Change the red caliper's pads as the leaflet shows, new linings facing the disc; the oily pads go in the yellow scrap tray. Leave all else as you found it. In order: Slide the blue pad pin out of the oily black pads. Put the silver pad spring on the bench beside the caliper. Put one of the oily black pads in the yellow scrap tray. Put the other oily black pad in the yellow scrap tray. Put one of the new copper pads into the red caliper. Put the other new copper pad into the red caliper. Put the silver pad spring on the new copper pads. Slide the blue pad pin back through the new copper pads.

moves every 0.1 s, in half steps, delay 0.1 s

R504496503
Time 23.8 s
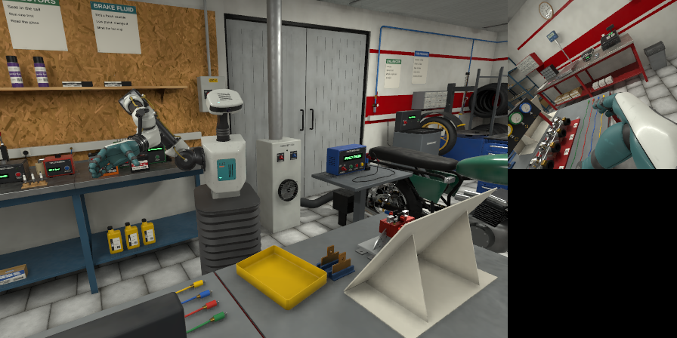C515 R395547453533536413406500465096t515488623i521606624m504606625r487607622l472604602e369504568

R504492503
R502484504e494494501
R502474504e494480501
R503462505498500501500e498464501
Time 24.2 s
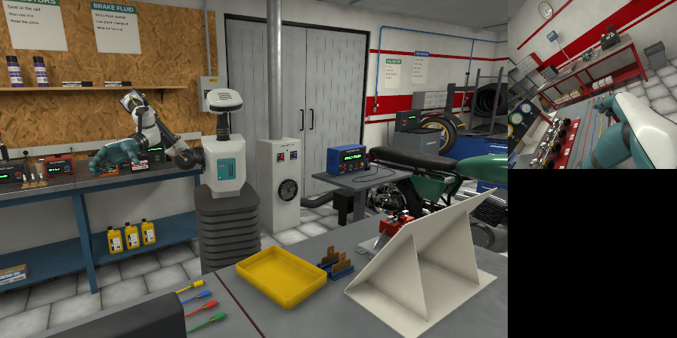C515 R395545453533536413406500465096t515488623i521606624m504606625r487607622l472604602e369503569

R503456505e501458502
R502446504e502454504
R501446502e502454504
R504452503500500500500e501456502
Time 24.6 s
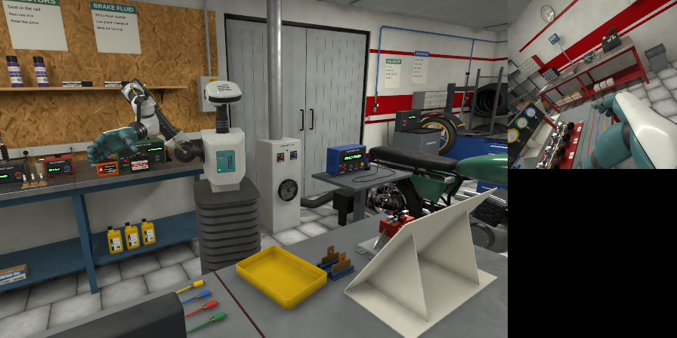C515 R395535454533536412406500465096t515488623i521606624m504606625r487607622l472604602e371493570

R503458501e500458500
R503460501e499458498
R503458501e497458499
R501458502e496460500
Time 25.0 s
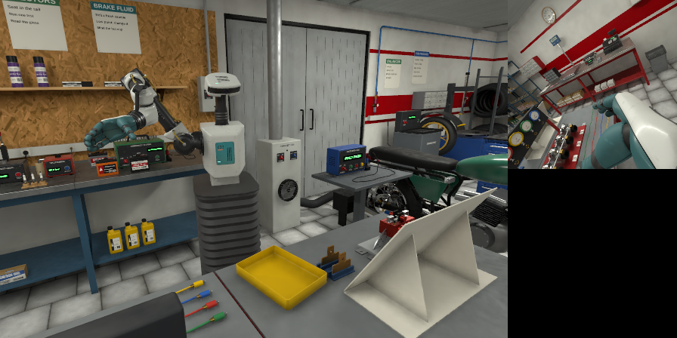C515 R395526454533536413406500465096t515488623i521606624m504606625r487607622l472604602e373482570

R502454504e492464502
R501456506e491466505
R500450509497500499500e489464508
R500448509e489462508
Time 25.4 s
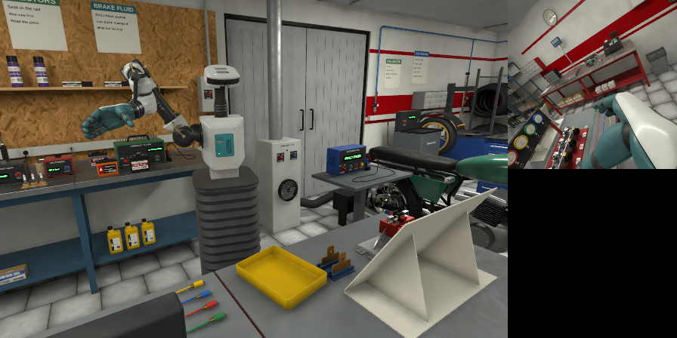C515 R394517455533535412406500465096t515488623i521606624m504606625r487607622l472604602e374473571

R502444508497500499500e489462508
R502446508497500499500e490464510
R502450508e489464508
R502448508498500501500e489462508
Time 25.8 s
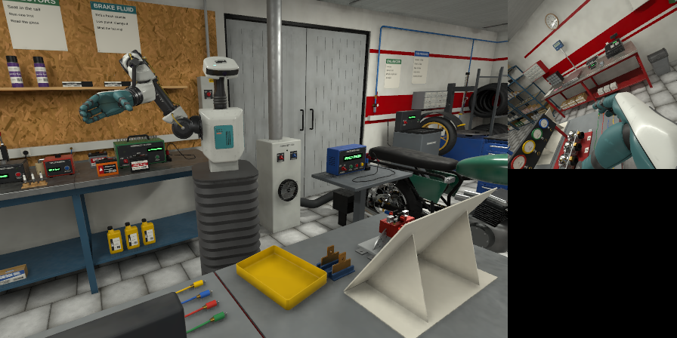C515 R394505456533533412406500465096t515488623i521606624m504606625r487607622l472604602e373464574

R503450505e489462506
R503450505497500499500e491464505
R502452504e490466503
R502454504e490466503
